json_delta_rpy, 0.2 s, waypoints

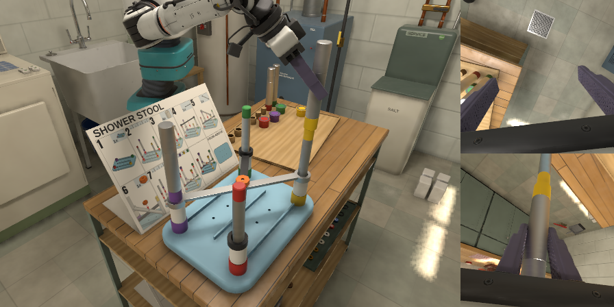R 603 -609 367, 64 14 -76, -21 98 0, 31. L 420 308 340, 0 0 -100, 0 100 0, 128. Base. Camera 504 -1269 618, -12 82 -55, 99 15 0

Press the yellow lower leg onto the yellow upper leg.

{"right": {"position": {"x": 0.8, "y": 0.1, "z": -32.5}, "rotation": {"roll": -0.2, "pitch": -0.3, "yaw": 0.8}, "grip": 0.00}, "left": {"position": {"x": -0.9, "y": -0.1, "z": 0.0}}}
